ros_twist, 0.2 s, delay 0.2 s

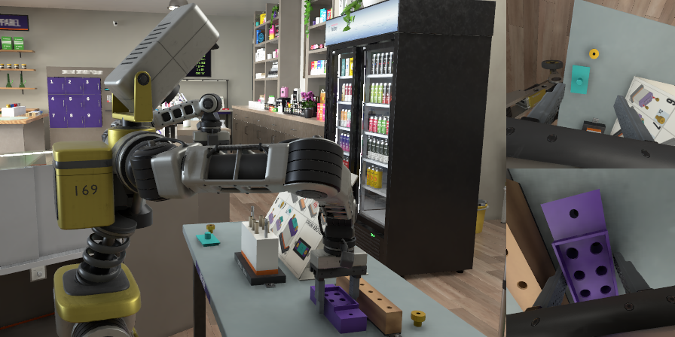R 418 -260 20, 0 0 -100, -99 16 0, 64. L 350 378 222, 0 0 -100, 99 -16 0, 72. Base. Camera -147 -1109 479, 39 91 -16, 92 -40 1

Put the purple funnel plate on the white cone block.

right_twist: {linear: {x: 0.000, y: 0.000, z: 0.000}, angular: {x: 0.00, y: 0.00, z: 0.00}}
right_gripper: {position: 0.046}
left_twist: {linear: {x: 0.000, y: 0.000, z: 0.000}, angular: {x: 0.00, y: 0.00, z: 0.00}}
left_gripper: {position: 0.072}
cmd_vel: {linear: {x: 0.000, y: 0.000}, angular: {z: 0.00}}
